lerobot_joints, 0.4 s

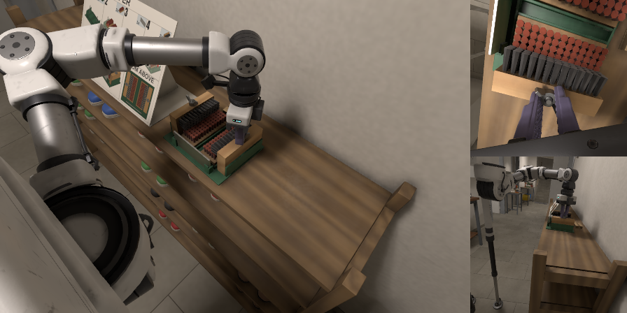R joints -77 107 81 122 71 88 16, 628 89 97, 1 -1 -100, 88 48 0, 17. Torso joints 686. Base. Camera 265 -187 595, 48 38 -79, 66 -75 4
{"j1.pos": -77.1, "j2.pos": 106.8, "j3.pos": 80.7, "j4.pos": 121.8, "j5.pos": 70.9, "j6.pos": 87.9, "j7.pos": 15.8, "grip.pos": 15, "t1.pos": 686.4, "forward.pos": 0.0, "left.pos": 0.0, "turn_left.pos": 0.0}

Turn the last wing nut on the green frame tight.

{"j1.pos": -76.6, "j2.pos": 104.2, "j3.pos": 79.5, "j4.pos": 121.6, "j5.pos": 72.1, "j6.pos": 90.5, "j7.pos": 35.2, "grip.pos": 0, "t1.pos": 686.4, "forward.pos": 0.1, "left.pos": 0.0, "turn_left.pos": 0.0}
